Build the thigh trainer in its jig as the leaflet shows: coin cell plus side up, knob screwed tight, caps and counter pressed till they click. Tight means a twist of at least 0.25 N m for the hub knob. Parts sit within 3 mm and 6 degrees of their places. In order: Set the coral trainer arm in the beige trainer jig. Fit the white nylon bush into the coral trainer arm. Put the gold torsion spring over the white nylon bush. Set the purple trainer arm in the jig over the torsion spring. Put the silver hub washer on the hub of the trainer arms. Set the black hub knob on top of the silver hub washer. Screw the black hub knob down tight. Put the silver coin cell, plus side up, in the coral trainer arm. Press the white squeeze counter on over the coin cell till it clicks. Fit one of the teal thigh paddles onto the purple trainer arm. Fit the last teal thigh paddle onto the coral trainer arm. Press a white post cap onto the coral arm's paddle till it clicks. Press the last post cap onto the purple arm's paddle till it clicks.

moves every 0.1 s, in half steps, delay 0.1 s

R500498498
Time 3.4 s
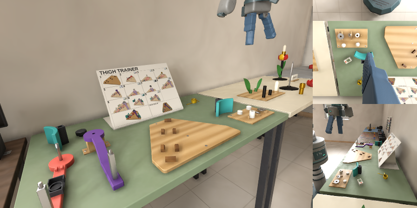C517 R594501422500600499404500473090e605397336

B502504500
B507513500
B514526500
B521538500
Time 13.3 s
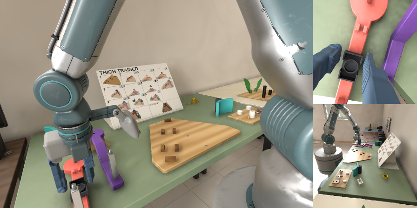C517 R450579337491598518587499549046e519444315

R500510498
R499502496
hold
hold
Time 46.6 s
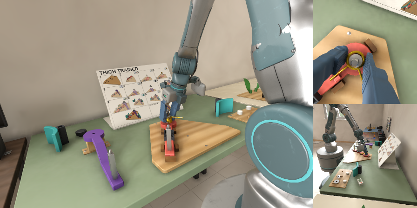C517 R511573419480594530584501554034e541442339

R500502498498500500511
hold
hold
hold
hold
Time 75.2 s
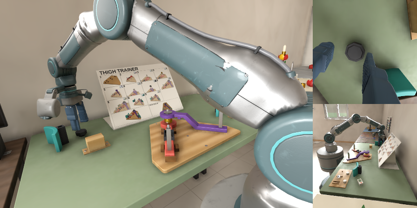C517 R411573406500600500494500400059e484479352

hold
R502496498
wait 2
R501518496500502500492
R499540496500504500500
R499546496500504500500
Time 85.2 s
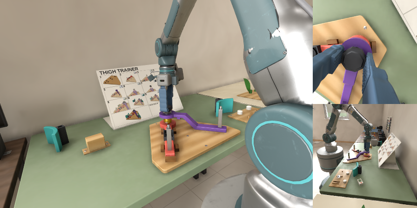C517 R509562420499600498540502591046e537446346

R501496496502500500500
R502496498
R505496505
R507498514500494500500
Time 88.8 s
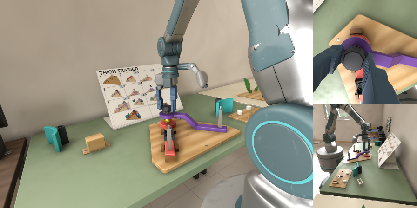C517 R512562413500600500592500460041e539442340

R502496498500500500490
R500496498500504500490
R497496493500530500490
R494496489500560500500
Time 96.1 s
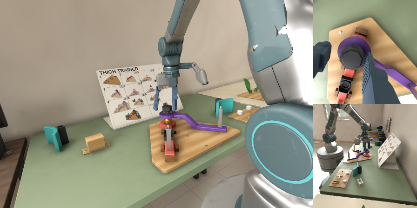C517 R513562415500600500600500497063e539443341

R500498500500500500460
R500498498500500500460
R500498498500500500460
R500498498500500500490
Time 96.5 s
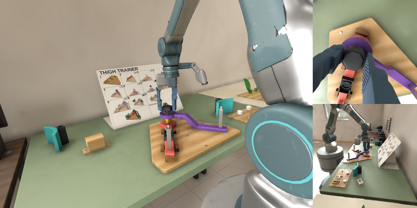C517 R513562415500600500600500498041e539443341

R500498498500500500490
R501498496500516500490
R498498489500544500500
R497498485500574502500
R493498482500598502500
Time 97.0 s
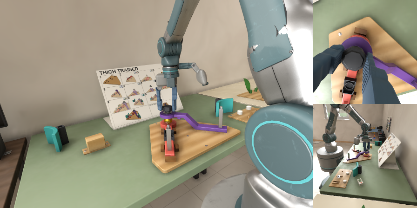C517 R513562414501600500599499483041e539443341

R489498482500610502500
R485498485500614502500
R482498486500614502500
R480498490502614502500
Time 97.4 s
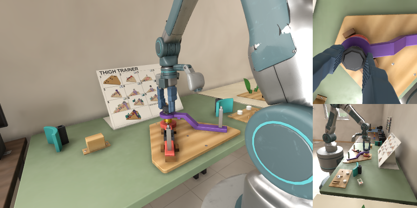C517 R511562411501600500560499420041e538442339

R479498494502614502500
R480498500502614502500
R481498504502612502500
R482498509502612502500
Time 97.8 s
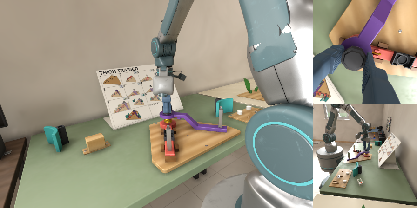C517 R507562410501600499481499402041e537443339

R484498511502614502500
R487498514502614502500
R491498517502614500500
R494498519502614500500
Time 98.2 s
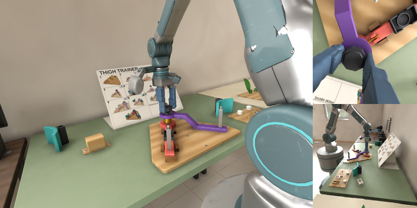C517 R503562412500600499415500447041e535444341

R498498520502614500500
R502498519502614502500
R507498518502614500500
R511498516502612500500
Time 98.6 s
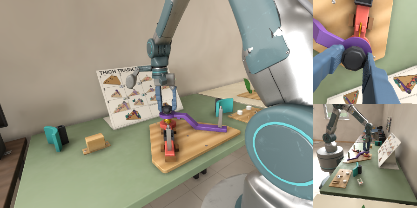C517 R502562416500600499404500528041e534445344

R516498513502612500500
R518498512502614500500
R519498508500614500500
R520498504500614500500
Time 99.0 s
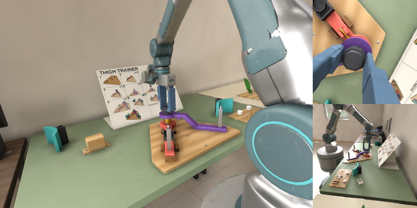C517 R505562420500600499455500589041e535446346

R518498500500604500500
R517498495500590500500
R511498496500562500500
R505498497500530500500
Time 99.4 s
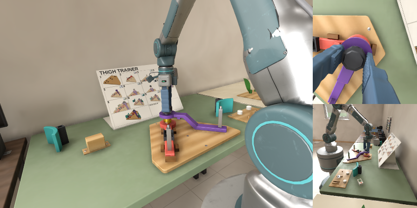C517 R509562420500600500529500596041e536446345

hold
R500498498
hold
R500498498500500500522
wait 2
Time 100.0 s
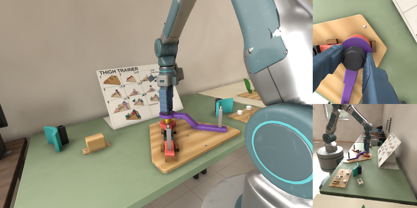C517 R509562420500600500541500591041e537445345

hold
hold
hold
R504498503
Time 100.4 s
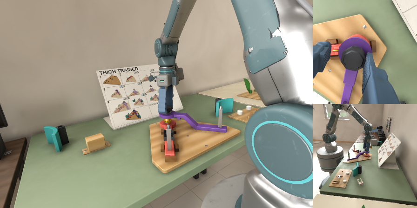C517 R509562420500600500541500591063e537445345

R506498509
R504496513500484500500
R494496509500454500500
R483498505502424500500
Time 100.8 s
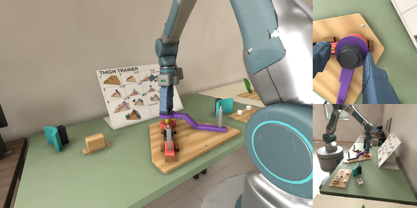C517 R510562422500600500533500594063e537446347

R473498501502402500500
R471498494500390500500
R472498488500386500500
R475498483502386500500
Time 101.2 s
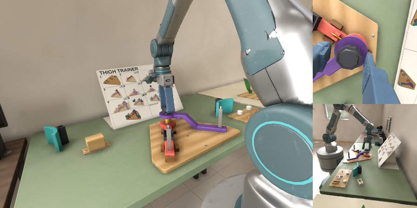C517 R504562422500600500463500593063e534447347

R480496478502386500500
R485496475500386500500
R489498473500386500500
R494498470500386500500
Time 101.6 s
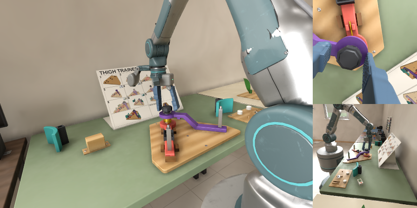C517 R500562418500600500406500534063e533446345

R500498467500386500500
R508496469500386500500
R514498472498388500500
R519498475498388498500
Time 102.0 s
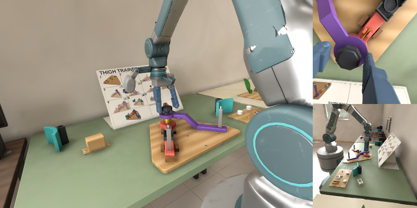C517 R501562411500600500411500454063e534444341

R522498480500386498500
R526498483500386500500
R529496489500386500500
R531498496500386498500
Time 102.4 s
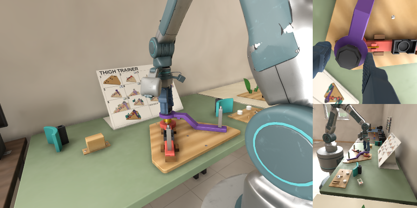C517 R505562408499600500474500403063e536442337

R532498502500386498500
R529498506500386498500
R526498511500386498500
R521498516500394498500
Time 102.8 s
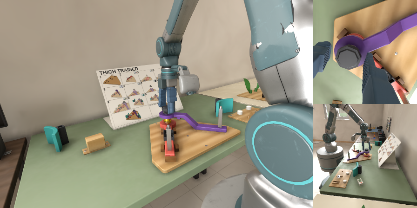C517 R511562409500600500554500416063e539441337

R517498518500410498500
R507498514500438498500
R494498509500470500500
R487498506
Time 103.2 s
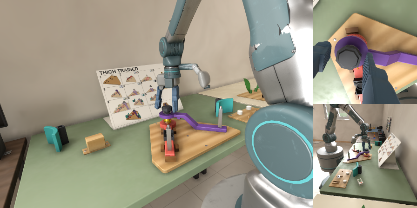C517 R514562412500600499591500459063e539442339

hold
R498496500502502498460
R500496498502502500460
R500498498500500500460
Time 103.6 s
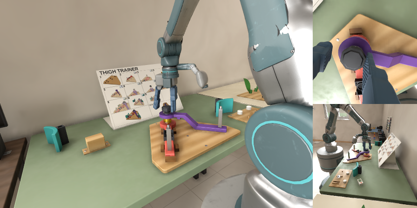C517 R512562413500600500591500459054e539443340

R502498498500500500460
R502498498500500500490
R502498498500500500490
R499498496500516500490
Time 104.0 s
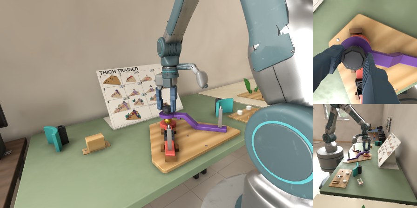C517 R512562413500600500591500459041e539443340

R496498491500544500500
R492498488500576502500
R486498487500598502500
R482498488500608502500
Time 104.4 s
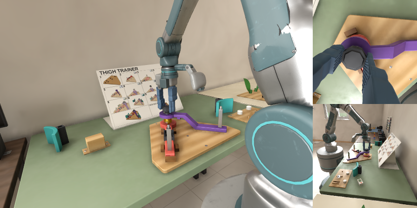C517 R511562411500600500569500427041e538442339

R480498490500612502500
R481498494500614502500
R480498498500614502500
R481498502502614502500
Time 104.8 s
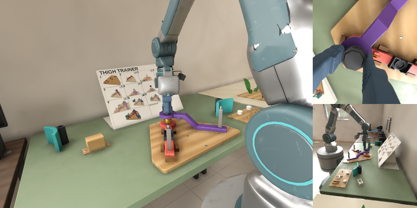C517 R507562410501600499494500400041e537442339

R482498507502614502500
R484498511502614502500
R487498514502614502500
R491498517502614502500
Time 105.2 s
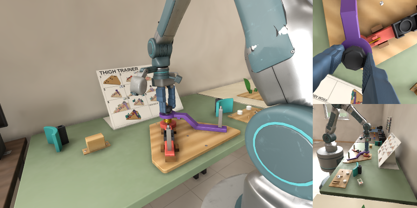C517 R503562412501600499422500437041e535443340

R495498517502614502500
R498498520502614502500
R502498519502614500500
R507498518502612500500
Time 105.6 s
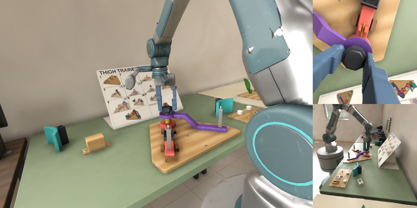C517 R502562416500600499401500516041e534445343

R511498516502612500500
R513498515502614500500
R516498511502614500500
R519498508502614500500
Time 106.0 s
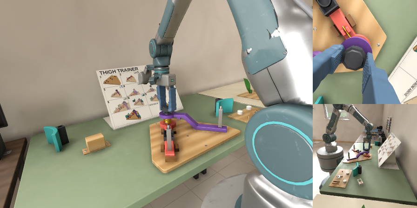C517 R505563419500600499445501583041e534446346

R520498504502614500500
R520498500502614500500
R521498496502614500500
R518498493500604500500
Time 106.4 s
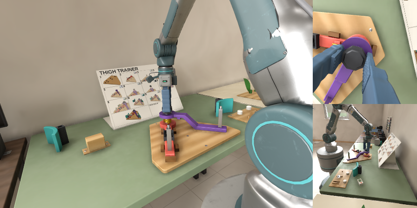C517 R509563420500600500524501597041e536446346

R514498493500590500500
R510498492500562500500
R505498495500530500500
hold
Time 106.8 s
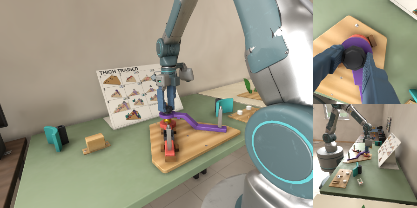C517 R511563419500600500572500569041e537445344

hold
R500498498500500500522
hold
hold
hold
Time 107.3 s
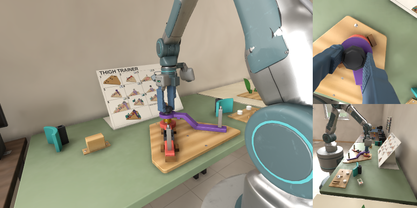C517 R511563419500600500573500568049e537445344

hold
R500498498
R502498498
R507498504
R512498511500494500500
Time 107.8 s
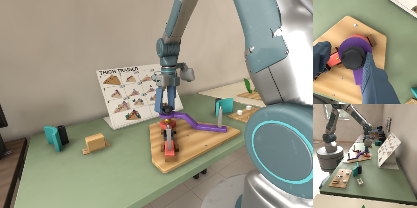C517 R511563419500600500573500568063e537445344

R504498513500470500500
R492496511502440500500
R482496511502412498500
R476496508502396498500
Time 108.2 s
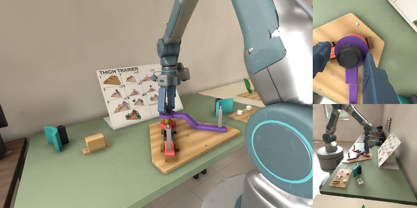C517 R511562422500600500550500587063e537446346

R471498504500388500500
R470498498500386500500
R473498493500388500500
R474498485500388500500
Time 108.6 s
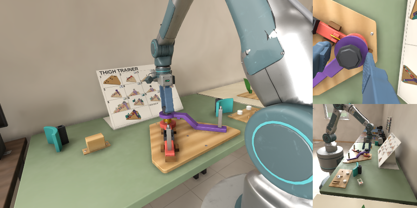C517 R505563422500600500471500596063e535447348

R477496481500388500500
R480496476500386500500
R487498473500386502500
R491498472500388502500
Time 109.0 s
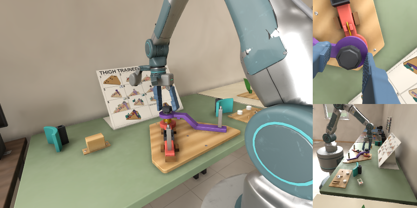C517 R501562418501600500410501544063e533446346

R498498471500388500500
R504498468500388500500
R510498469500386500500
R516498472500386500500
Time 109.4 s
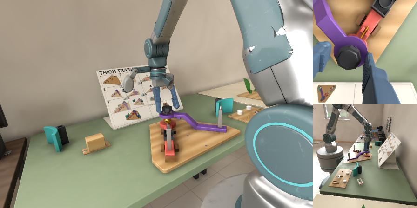C517 R500563412500600500407500464063e534444342

R521496478500388498500
R526498481498388498500
R527498487498388498500
R530498492500386500500
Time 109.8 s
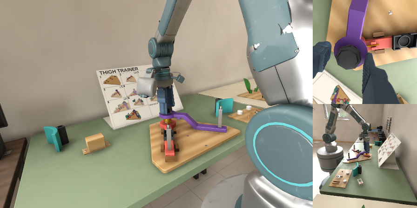C517 R505563408500600500464500407063e536442338

R531498498500386500500
R530498504500388498500
R527498509500388498500
R526498515500386498500
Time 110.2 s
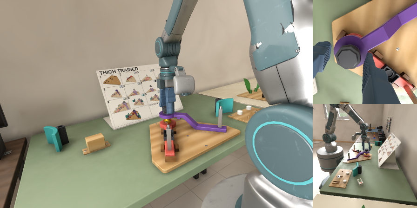C517 R511563408500600500544500410063e538441337

R522498521500386498500
R518498522502390498500
R512496521502404498500
R505496517500422498500
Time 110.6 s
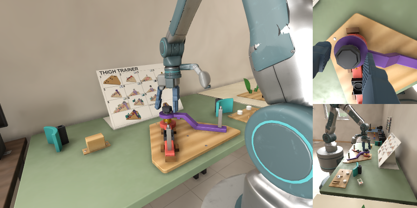C517 R515563413500600500595500469063e540442339

R494498511500454500500
R485498503
R488498498
R494498499502502498460
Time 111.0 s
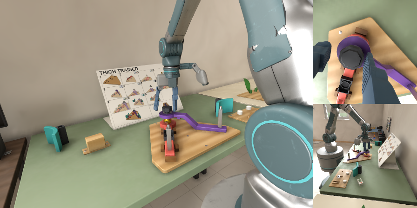C517 R513562415500600499600500497063e539443341

R498498500500500500460
R500498498500500500460
R502498498500500500460
R502498498500500500490
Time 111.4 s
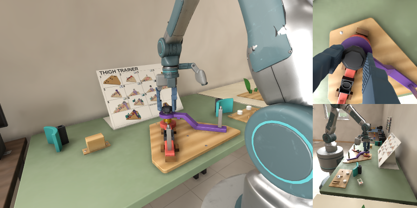C517 R513563415500600500600500497041e538443341

R500498498502500500490
R500498498502506500490
R499498494500530500500
R498498487500560500500
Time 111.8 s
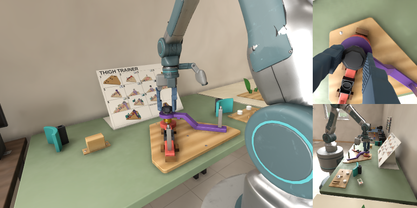C517 R513563415500600500600500493041e538443341

R495498483500588500500
R491498482500604500500
R487498483500612502500
R485498485500614502500
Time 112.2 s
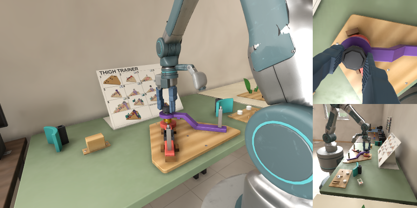C517 R511563412501600500575499434041e538443340

R482498488500614502500
R479498492500614502500
R480498496500614502500
R480498500502614502500
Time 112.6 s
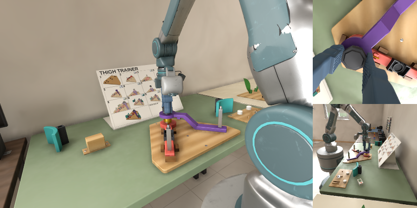C517 R507563410501600500501500400041e537442339

R481498504502612502500
R482498509502612502500
R485498513502614502500
R489498516502614502500
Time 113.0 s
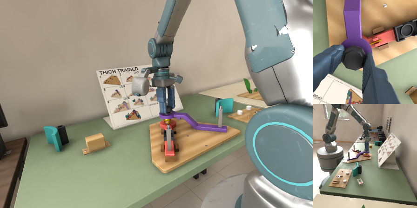C517 R504563411501600499427500431041e535443340

R493498517502614502500
R497498518502614502500
R500498518502614500500
R505498517502614500500
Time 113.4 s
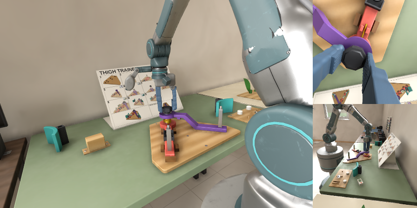C517 R502563415500600499400500507041e534445343

R509498516502614500500
R513498515502614500500
R516498511502614500500
R517498509502614500500
